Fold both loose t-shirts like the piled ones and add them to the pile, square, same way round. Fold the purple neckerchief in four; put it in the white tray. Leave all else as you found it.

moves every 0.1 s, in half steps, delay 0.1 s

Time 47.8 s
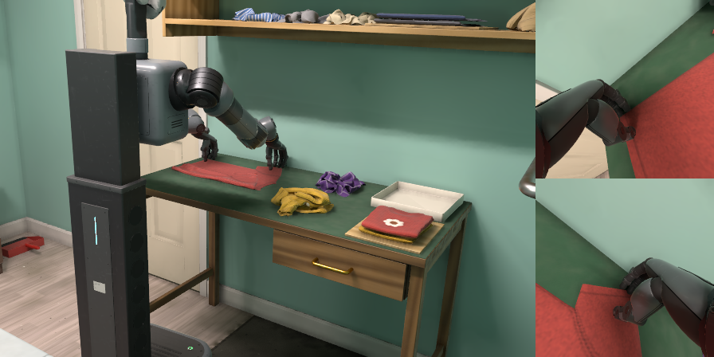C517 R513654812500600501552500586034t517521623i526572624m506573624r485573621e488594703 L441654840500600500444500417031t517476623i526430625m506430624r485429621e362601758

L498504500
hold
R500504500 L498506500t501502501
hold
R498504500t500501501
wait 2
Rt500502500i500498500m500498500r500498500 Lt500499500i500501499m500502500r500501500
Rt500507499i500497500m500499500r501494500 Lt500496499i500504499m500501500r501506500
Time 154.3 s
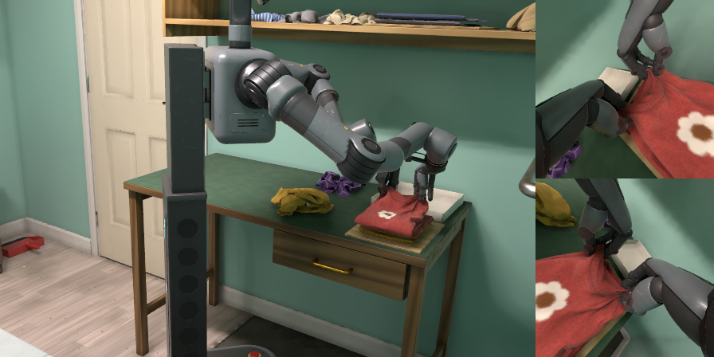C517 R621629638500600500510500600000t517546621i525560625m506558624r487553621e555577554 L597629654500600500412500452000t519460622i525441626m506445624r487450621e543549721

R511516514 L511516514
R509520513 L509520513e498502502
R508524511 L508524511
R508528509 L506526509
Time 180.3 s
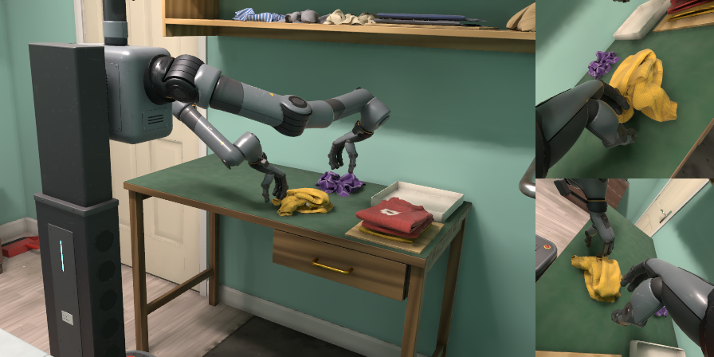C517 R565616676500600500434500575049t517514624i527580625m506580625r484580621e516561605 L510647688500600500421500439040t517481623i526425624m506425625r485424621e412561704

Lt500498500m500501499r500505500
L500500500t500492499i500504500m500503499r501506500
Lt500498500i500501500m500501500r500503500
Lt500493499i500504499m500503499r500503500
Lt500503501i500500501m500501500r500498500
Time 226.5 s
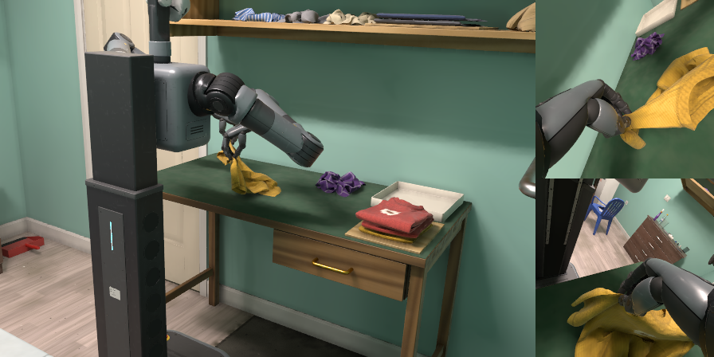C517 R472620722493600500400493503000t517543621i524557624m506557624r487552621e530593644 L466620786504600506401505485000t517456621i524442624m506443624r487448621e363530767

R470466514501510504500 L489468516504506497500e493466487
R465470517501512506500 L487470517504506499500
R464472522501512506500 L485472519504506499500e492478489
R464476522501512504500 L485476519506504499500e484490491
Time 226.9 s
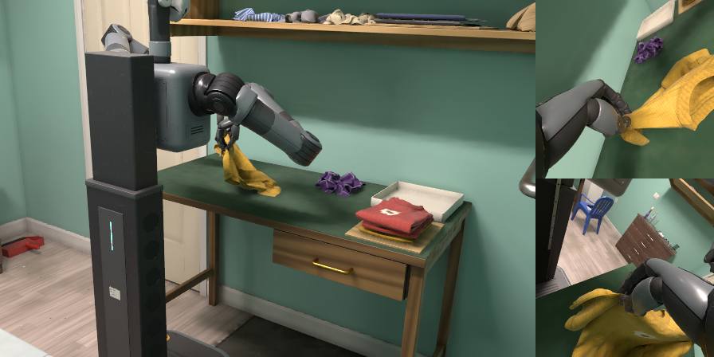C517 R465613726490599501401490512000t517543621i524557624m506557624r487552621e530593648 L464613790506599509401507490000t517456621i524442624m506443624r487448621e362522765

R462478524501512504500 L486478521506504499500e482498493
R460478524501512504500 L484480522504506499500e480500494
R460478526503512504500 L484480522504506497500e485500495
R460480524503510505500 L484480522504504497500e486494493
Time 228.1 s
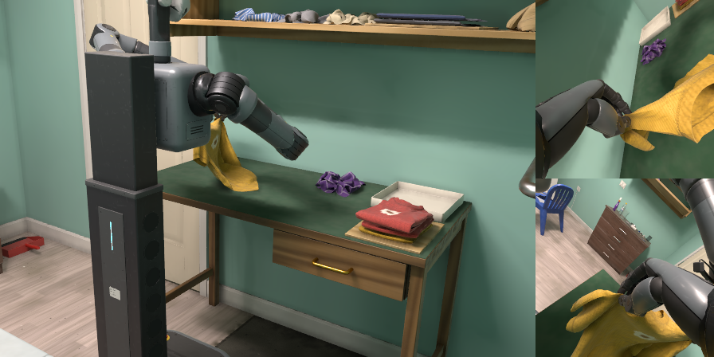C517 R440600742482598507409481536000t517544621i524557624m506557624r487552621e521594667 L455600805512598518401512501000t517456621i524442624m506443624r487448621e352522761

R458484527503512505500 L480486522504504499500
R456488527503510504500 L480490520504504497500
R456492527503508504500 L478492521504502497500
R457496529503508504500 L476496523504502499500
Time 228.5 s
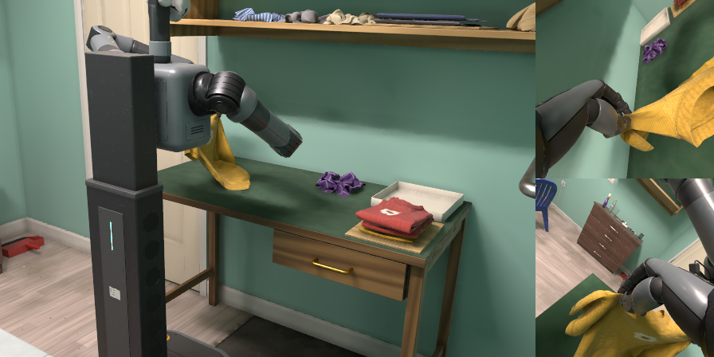C517 R431597748480598510412478543000t517544621i524557624m506557624r487552621e517593674 L451597810514597520401513504000t517456621i524442624m506443624r487448621e349523760

R457496529503508504500 L476496523504502499500
R457498531503508504500 L476498521504500497500
R455500531503508504500 L476500521504500497500
R455500529503508505500 L474500522504502497500
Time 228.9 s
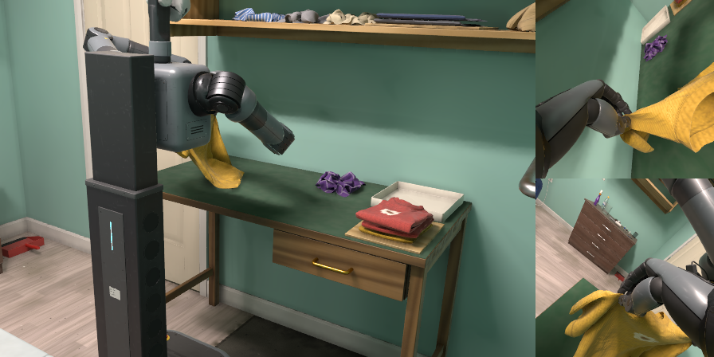C517 R422596755479597512416475548000t517544621i524557624m506557624r487552621e511593681 L446597815515596523401514505000t517456621i524442624m506443624r487448621e346525759

R455500529503508505500 L474500522504502499500
R455498529503510504500e475490527 L474500522504500499500
R455498529503510504500e484476530 L476498523504500497500
R455498529503508504500e488468531 L476498521504502497500
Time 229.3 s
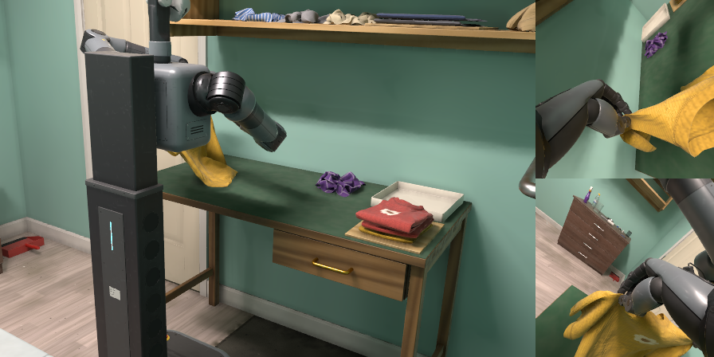C517 R412596762477596515420473553000t517544621i524557624m506557624r487552621e505592687 L440597820516595525401515506000t517456621i524442624m506443624r487448621e344526758

R455500529503508504500e488468531 L474500522504502499500
R455500529503508504500e485468529 L474502522504502499500
R459500529503506504500e485470527 L478498521
R473498518503504504500e489482516 L486498513502500498500
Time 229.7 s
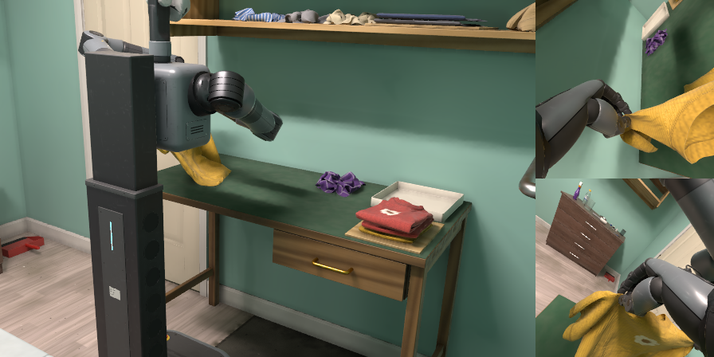C517 R403596768476595518423470557000t517544621i524557624m506557624r487552621e502585694 L435597825518594528402516508000t517456621i524442624m506443624r487448621e342528757

hold
hold
hold
L500500498
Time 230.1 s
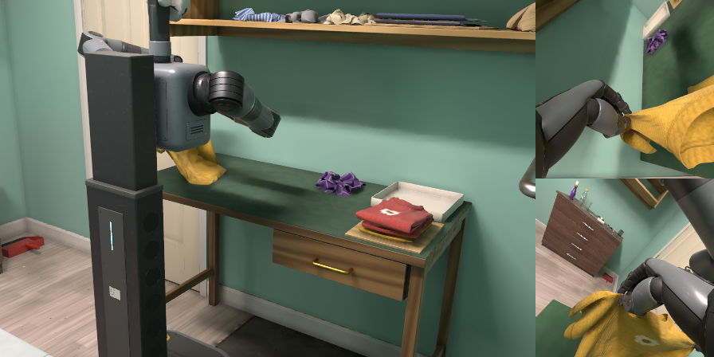C517 R400596770475595519424469557000t517544621i524557624m506557624r487552621e500583696 L434597826519594528402517508000t517456621i524442624m506443624r487448621e342528757

hold
hold
hold
hold
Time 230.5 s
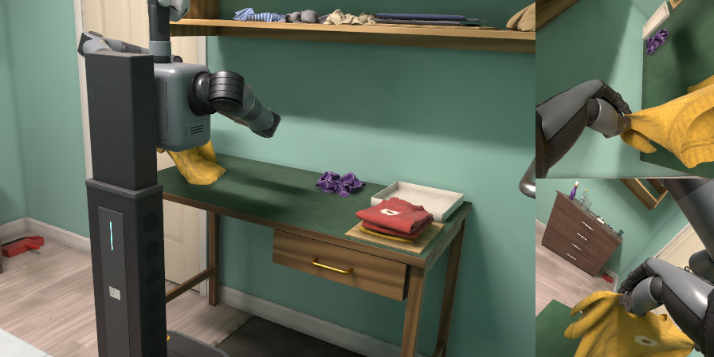C517 R400596770475595519424469557000t517544621i524557624m506557624r487552621e500583696 L434597826519594528402517508000t517456621i524442624m506443624r487448621e342528757

hold
hold
hold
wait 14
R489502508 L489500506
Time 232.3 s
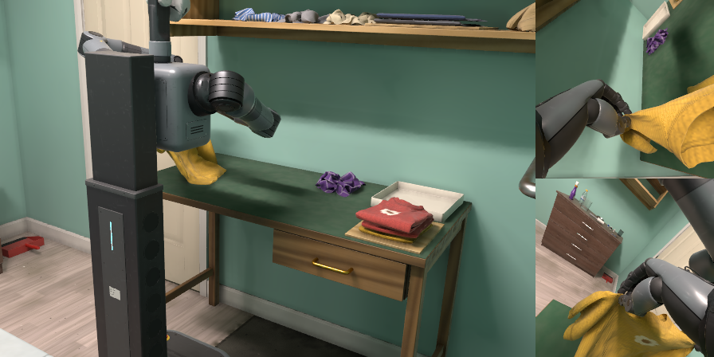C517 R400596770475595519424469557000t517544621i524557624m506557624r487552621e500583696 L434597826519594528402517508000t517456621i524442624m506443624r487448621e342528757

R477504517502502502500 L478502515502500500500
R469504520t504523489 L471506518
R469504518502502502500 L469506518
R469504518503502504500 L471504518
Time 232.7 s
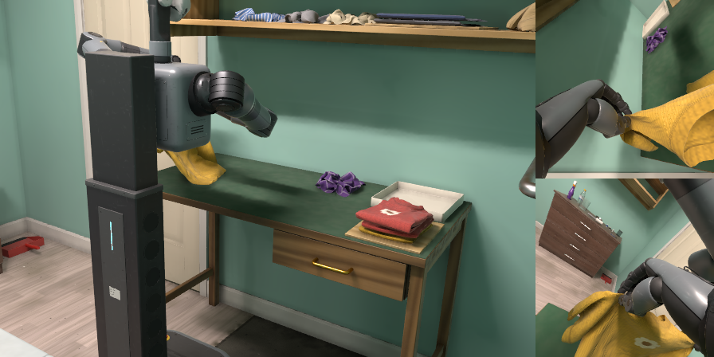C517 R397597773474595520425468558000t517544621i524557624m506557624r487552621e496583697 L430598828519594529402517508000t517456621i524442624m506443624r487448621e341529757

R471504518i499482493m500491496r500499500 L473504518
R473504518502502502500 L475502517502500500500
R471504518502504502500t504523488 L473504516e500498500
R471504518t504524488m500490496e478486513 L471504516
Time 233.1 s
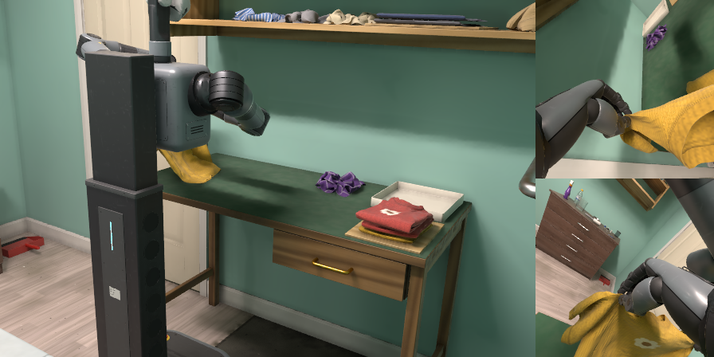C517 R390598777473594521426466558000t517544621i524557625m506557624r487551621e490582700 L424598832519594529402517508000t517456621i524442624m506443624r487448621e340530757

R471504518503502504500i499482492e487472517 L473504518
R471502520r500499500e487466519 L473506518
R471504520501502504500e483468518 L473504518502500500500
R471504518503502504500e481468518 L473502516
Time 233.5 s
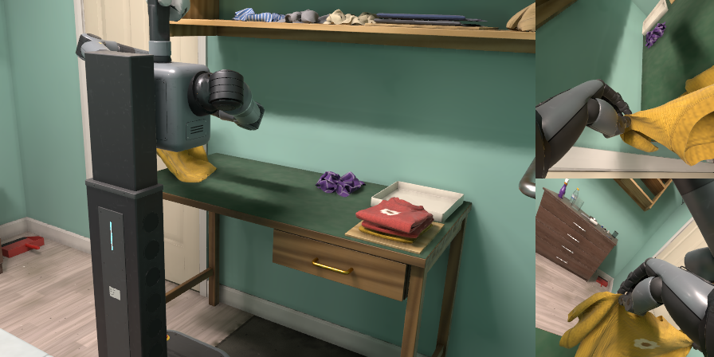C517 R384599782472593523428464559000t517544621i524557625m506556625r487551621e486577703 L418600836519594529402517508000t517456621i524442624m506443624r487448621e340530757

R471502518e482470514 L471504516
R471502518502502502500e476470515 L473504518
R471504518e472470514 L475504517
R471504518503502504500e474472511 L473504518502500498500
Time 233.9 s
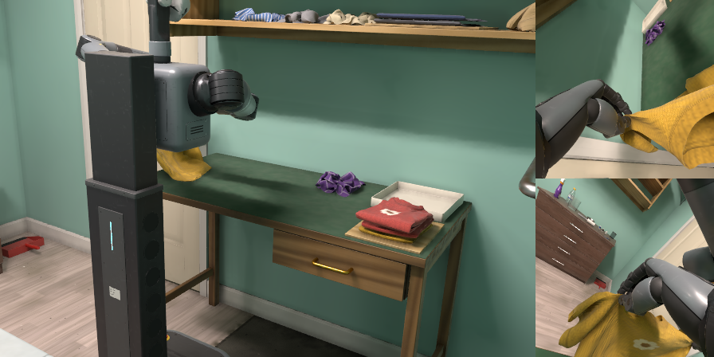C517 R378600786471592525429462559000t517544621i524557625m506556625r487550621e482570707 L412601840519593530402517509000t517456621i524442624m506443624r487448621e340532757

R473504518503502504500e473474509 L473504518
R471504518503502504500e469474508 L473504516
R473504518e467476507 L475502515e498516502
R484502509e478486504 L484502509e498512502
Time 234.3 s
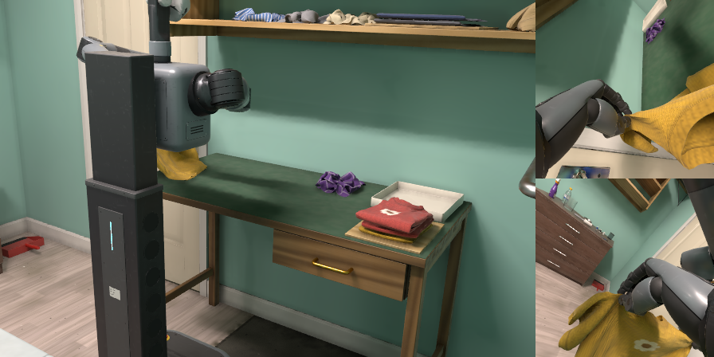C517 R372601790469591526431460560000t517544621i524557625m506556625r487550621e475564709 L407602844520593531402518509000t517456621i524442624m506443624r487448621e340533758

hold
hold
hold
hold
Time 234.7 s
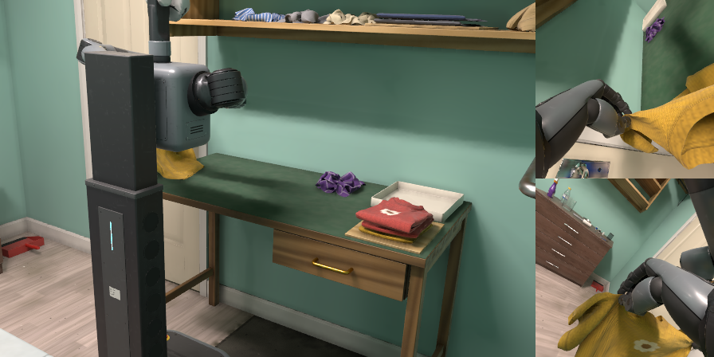C517 R370601792469591527431459560000t517544621i524557625m506556625r487550621e473562710 L405602845520593531402518509000t517456621i524442624m506443624r487448621e340534758

hold
hold
hold
hold
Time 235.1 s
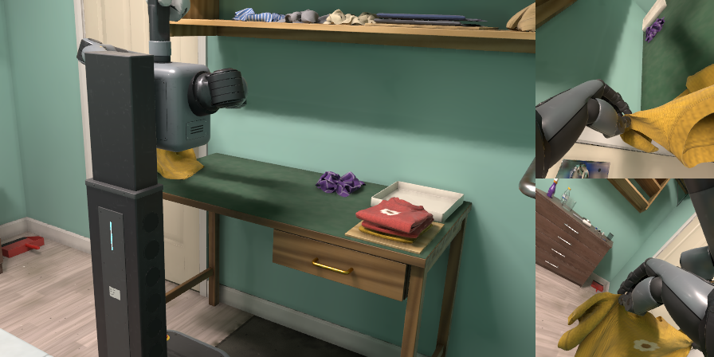C517 R370601792469591527431459560000t517544621i524557625m506556625r487550621e473562709 L405602845520593531402518509000t517456621i524442624m506443624r487448621e340534758

hold
hold
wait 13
L500498500
R500494500 L500492500
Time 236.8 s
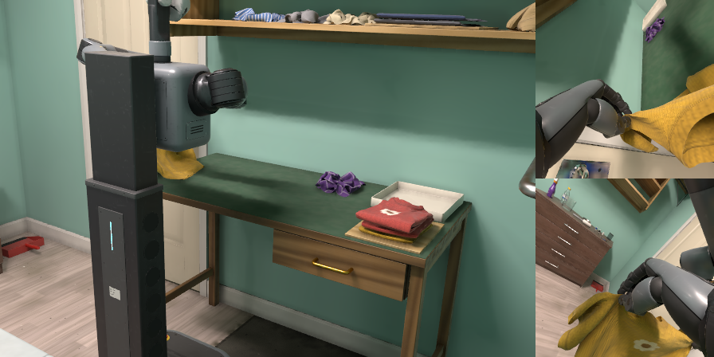C517 R370601792469591527431459560000t517544621i524557625m506556625r487550621e473562710 L405602845520593531402518509000t517456621i524442624m506443624r487448621e340534758

R500482500e500484500 L500482498e500484500
R500470498e500470500 L500470498e500470500
R500460498e500460500 L500458498e500462500
R500452498e500458500 L500450498e498460498
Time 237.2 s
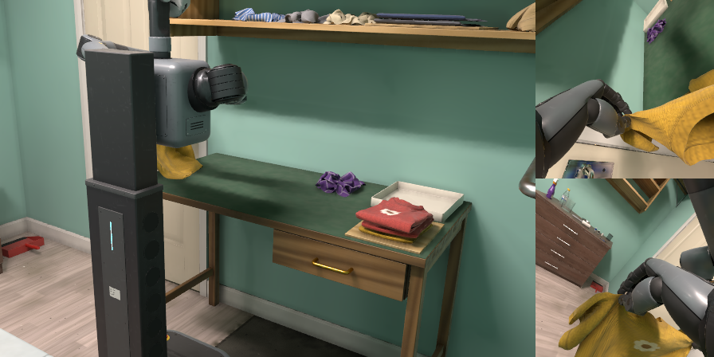C517 R370596792469591527431459560000t517544621i524557625m506556625r487550621e473559710 L405597845520593531402518509000t517456621i524442624m506443624r487448621e340531758

R500450498e500456500 L500450498e498458498
R500454498e500456500 L500454498e500456500
R500458498e500456500 L500458498e500458500
R500458498e500458500 L500458500e500458500
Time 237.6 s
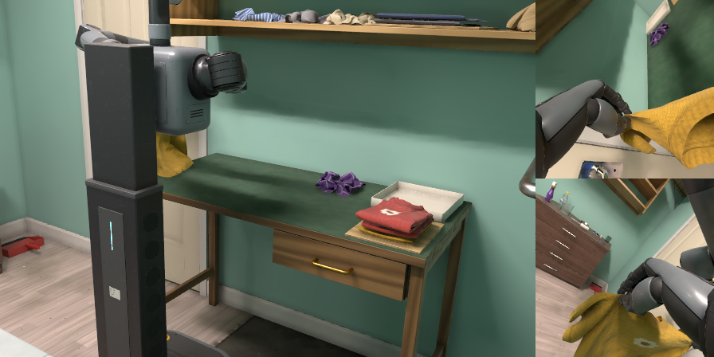C517 R370586792469591527431459560000t517544621i524557625m506556625r487550621e473550710 L405587845520593531402518509000t517456621i524442624m506443624r487448621e340522758

R500456498e500458500 L500458500e502456502
R500456498e500458500 L500456498e502456500
R500460498e500460500 L500458498e500460500
R500460500e500460500 L500458498e500462500
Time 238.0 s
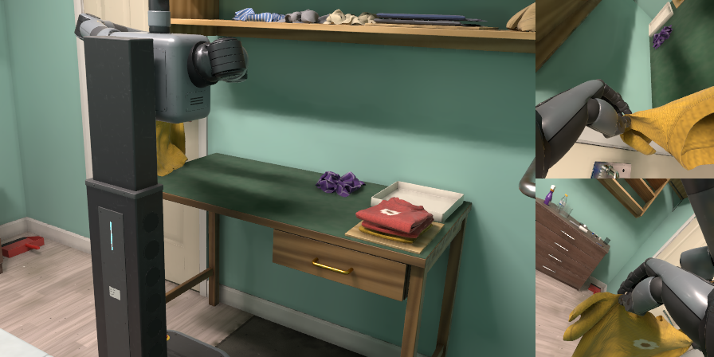C517 R370577792469591527431459560000t517544621i524557625m506556625r487550621e473540710 L405578845520593531402518509000t517456621i524442624m506443624r487448621e340513758

R500464500e500464500 L500466500e500466502
R500464498e500464500 L500464500e500464502
R500460498e500460500 L500460498e500460500
R500458498e500460500 L500458498e500460500
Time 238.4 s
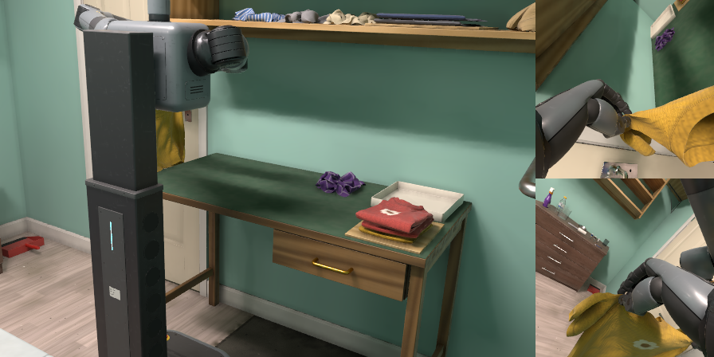C517 R370569792469591527431459560000t517544621i524557625m506556625r487550621e473532710 L405570845520593531402518509000t517456621i524442624m506443624r487448621e340505758

R500460498e500462500 L500460498e500462500
R500464498e500464500 L500462498e500464500
R500466498e500466500 L500464500e500464500
R500466500e500466498 L500468500e500464502
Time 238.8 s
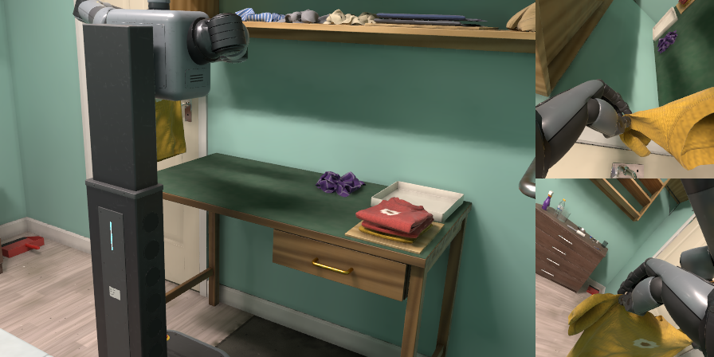C517 R370561792469591527431459560000t517544621i524557625m506556625r487550621e473524710 L405561845520593531402518509000t517456621i524442624m506443624r487448621e340496758

R498472500e498468498 L500474500e503464504
R500484498e498480498 L500484498e502476502
Re500494500
hold
